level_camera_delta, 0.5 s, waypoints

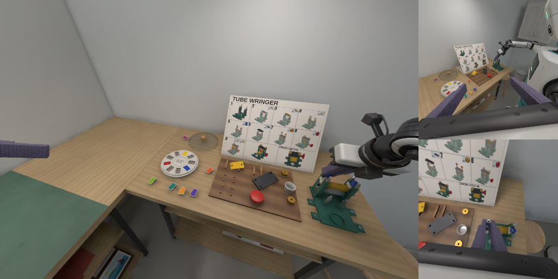R 407 364 319, 15 87 48, 96 0 -30, 13. L -277 148 134, 86 38 35, 46 -25 -85, 128. Base. Camera 489, 0 58 81, 100 0 0

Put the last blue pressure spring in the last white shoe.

R500512500500500500487 B500500500
